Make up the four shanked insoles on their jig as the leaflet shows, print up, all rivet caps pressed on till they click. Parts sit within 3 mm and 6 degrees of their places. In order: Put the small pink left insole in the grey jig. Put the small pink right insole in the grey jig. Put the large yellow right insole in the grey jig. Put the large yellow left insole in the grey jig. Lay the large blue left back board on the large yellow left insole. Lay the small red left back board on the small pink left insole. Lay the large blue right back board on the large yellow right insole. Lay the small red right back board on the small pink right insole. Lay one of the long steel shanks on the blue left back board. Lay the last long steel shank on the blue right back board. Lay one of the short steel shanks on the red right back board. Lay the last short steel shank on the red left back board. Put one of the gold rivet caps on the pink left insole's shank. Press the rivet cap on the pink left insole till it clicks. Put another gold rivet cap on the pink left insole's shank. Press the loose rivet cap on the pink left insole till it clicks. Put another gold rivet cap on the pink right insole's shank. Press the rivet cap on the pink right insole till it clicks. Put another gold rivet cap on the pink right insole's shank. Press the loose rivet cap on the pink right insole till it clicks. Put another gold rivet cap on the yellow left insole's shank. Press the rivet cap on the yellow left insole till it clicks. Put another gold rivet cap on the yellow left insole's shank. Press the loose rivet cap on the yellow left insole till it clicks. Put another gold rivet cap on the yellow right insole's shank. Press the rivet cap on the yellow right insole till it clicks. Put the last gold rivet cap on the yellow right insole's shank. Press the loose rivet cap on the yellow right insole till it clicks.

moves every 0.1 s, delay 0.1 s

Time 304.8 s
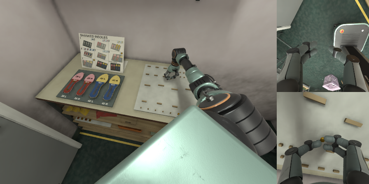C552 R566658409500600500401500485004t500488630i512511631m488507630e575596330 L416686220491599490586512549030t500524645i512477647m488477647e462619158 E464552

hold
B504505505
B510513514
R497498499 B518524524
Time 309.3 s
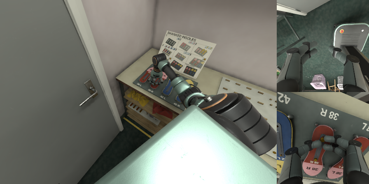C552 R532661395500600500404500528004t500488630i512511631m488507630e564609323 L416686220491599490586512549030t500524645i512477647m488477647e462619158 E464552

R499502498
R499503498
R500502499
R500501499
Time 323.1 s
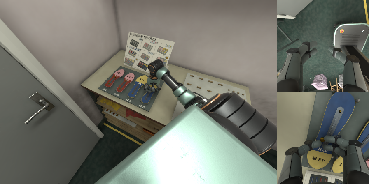C552 R521658377500600500401500515004t500488630i512511631m488507630e566616314 L416686220491599490586512549030t500524645i512477647m488477647e462619158 E464552

R460498533500518500500
R458498534501518500500
R463500529501516499500
R471502523501513499500
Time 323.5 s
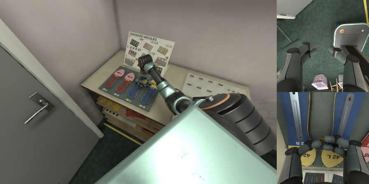C552 R505659391500600499408500539004t500488630i512511631m488507630e543614322 L417686220491599490586512549030t500524645i512477647m488477647e463619158 E464552

R482503515501509500500
R491503507
R497502502501502500500
hold
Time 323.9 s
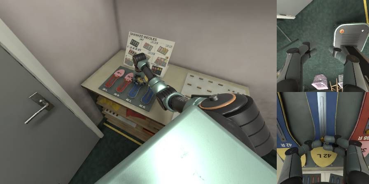C552 R500660395500600500411500546004t500488630i512511630m488507630e535611325 L417686220491599490586512549030t500524645i512477647m488477647e462619158 E464552

hold
hold
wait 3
R500501500
R500503500500499501500
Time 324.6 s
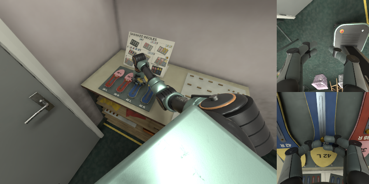C552 R500661395500600500412500547004t500488630i512511630m488507630e535611325 L417686220491599490586512549030t500524645i512477647m488477647e462619158 E464552

R500503500
R501502499
hold
hold
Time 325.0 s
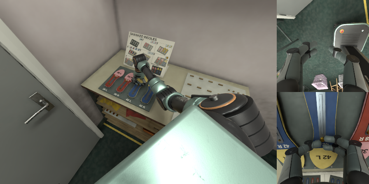C552 R500662396499600500411499546004t500488630i512511630m488507630e536611325 L417686220491599490586512549030t500524645i512477647m488477647e462619158 E464552

hold
Rt500501499i500498499
Rt500501500i500499500
Rt500498500i500502500m500502500
Rt500497500i500503500m500503500
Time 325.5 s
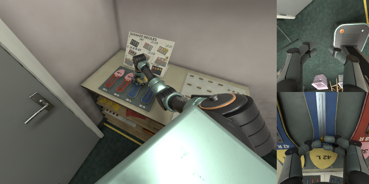C552 R500662396499600500411499546004t500488630i512511631m488507630e536611325 L417686220491599490586512549030t500524645i512477647m488477647e462619158 E464552

Rt500496500i500504500m500505500
Rt500498500i500502500m500505501
hold
hold
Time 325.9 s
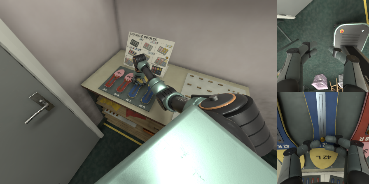C552 R500662396499600500411499546011t500485630i512514631m488512630e536611325 L417686220491599490586512549030t500524645i512477647m488477647e462619158 E464552

R500497499
R500492499m500501500
R496491500
R488495500
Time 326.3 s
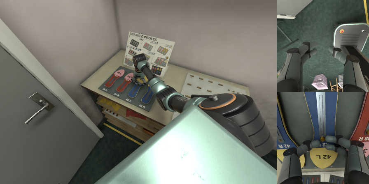C552 R500660396499600500411499546012t500485630i512514631m488513630e535610325 L417686220491599490586512549030t500524645i512477647m488477647e462619158 E464552

R486499500
R492501500
R499502499
R501503499
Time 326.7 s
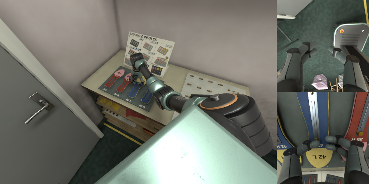C552 R496660396500600500411500546012t500485630i512514631m488514630e532609325 L417686220492599490586512549030t500524645i512477647m488477647e463619158 E464552

R501504499
R501506499
R501508498
R501508499t500499501
